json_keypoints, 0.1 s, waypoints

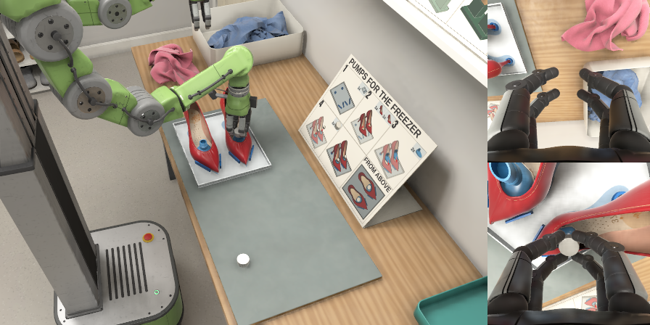R 500 -11 78, 0 0 -100, 49 87 0, 8, tips 19 -12 146, 18 12 146, -18 11 146, -18 -9 145. L 463 336 260, 0 0 -100, 4 100 0, 29, tips 18 22 147, 18 -22 147, -18 -22 147, -18 22 146. Base. Camera 237 -1043 1041, 18 67 -72, 97 -26 0
{"right": {"points": [500.0, -11.3, 198.3, 493.0, -23.0, 78.3, 506.5, 1.2, 78.3], "thumb": [19.0, -11.9, 146.1], "index": [18.4, 11.9, 145.7], "middle": [-18.4, 11.0, 145.8], "ring": [-18.4, -9.0, 145.4]}, "left": {"points": [463.1, 336.3, 379.7, 463.9, 360.6, 259.7, 462.2, 311.9, 259.7], "thumb": [18.1, 22.3, 146.7], "index": [18.4, -22.4, 147.1], "middle": [-18.4, -21.8, 146.6], "ring": [-18.4, 21.6, 146.3]}, "base": [0.0, 0.0, 0.000]}

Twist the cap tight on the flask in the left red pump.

{"right": {"points": [499.0, -11.3, 198.0, 493.8, -19.6, 78.0, 504.1, -2.5, 78.0], "thumb": [19.0, -6.6, 144.3], "index": [18.4, 8.7, 145.1], "middle": [-18.4, 9.6, 145.2], "ring": [-18.4, -15.1, 147.8]}, "left": {"points": [462.0, 335.7, 379.8, 463.6, 360.7, 259.9, 461.8, 311.7, 259.8], "thumb": [18.1, 22.9, 146.8], "index": [18.4, -22.5, 147.1], "middle": [-18.4, -22.1, 146.7], "ring": [-18.4, 22.0, 146.2]}, "base": [0.2, -0.1, 0.000]}
